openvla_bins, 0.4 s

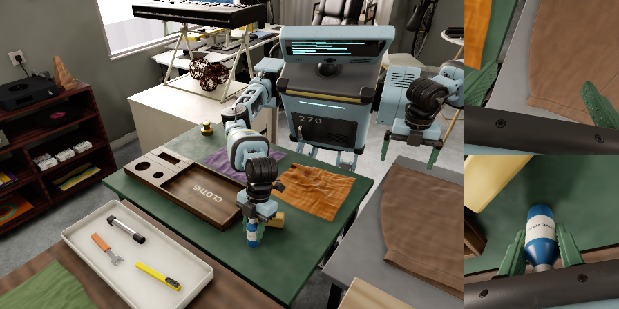R 61 230 921, -8 91 41, 75 33 -57, 36. L 507 18 908, 6 83 55, 90 20 -39, 110. Base. Camera 755, -6 -83 -55

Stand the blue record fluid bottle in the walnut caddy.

114 99 123 129 135 133 60 128 128 128 128 128 128 255 128 128 128
